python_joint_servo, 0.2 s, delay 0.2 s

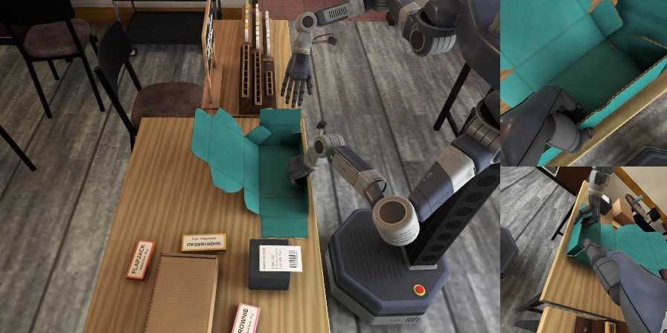R joints 74 87 -100 86 124 -65 -74, 445 -305 936, 0 0 -100, 25 97 1, 28, tips 55 104 75, 27 141 100, 5 152 104, -18 145 97, -40 122 85. L joints 28 65 -101 90 50 -59 65, 462 3 822, -28 -15 -95, -95 21 25, 0, tips 16 -33 123, 21 -46 124, 4 -45 124, -12 -43 120, -27 -49 109. Torso joints 588. Base. Camera 667 824 1843, -2 -65 -76, -100 3 0
right.servo_j([1.287, 1.522, -1.749, 1.504, 2.166, -1.139, -1.297])
right.gripper.move(0.028)
right.move_thumb(0.055, 0.104, 0.075)
right.move_index(0.027, 0.141, 0.100)
right.move_middle(0.005, 0.152, 0.104)
right.move_ring(-0.018, 0.145, 0.097)
right.move_little(-0.040, 0.122, 0.085)
left.servo_j([0.483, 1.138, -1.755, 1.570, 0.878, -1.033, 1.130])
left.gripper.move(0.000)
left.move_thumb(0.016, -0.033, 0.123)
left.move_index(0.021, -0.046, 0.124)
left.move_middle(0.004, -0.045, 0.124)
left.move_ring(-0.012, -0.043, 0.120)
left.move_little(-0.027, -0.049, 0.109)
torso.move(0.588)
base.move(0.000, 0.000, 0.000)

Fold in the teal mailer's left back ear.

right.servo_j([1.334, 1.543, -1.722, 1.485, 2.184, -1.201, -1.320])
right.gripper.move(0.029)
right.move_thumb(0.056, 0.104, 0.075)
right.move_index(0.027, 0.144, 0.096)
right.move_middle(0.004, 0.155, 0.101)
right.move_ring(-0.018, 0.145, 0.098)
left.servo_j([0.483, 1.130, -1.765, 1.560, 0.882, -1.030, 1.121])
left.move_thumb(0.018, -0.070, 0.104)
left.move_index(0.018, -0.025, 0.112)
left.move_middle(0.006, -0.035, 0.119)
left.move_ring(-0.011, -0.042, 0.119)
left.move_little(-0.027, -0.050, 0.109)
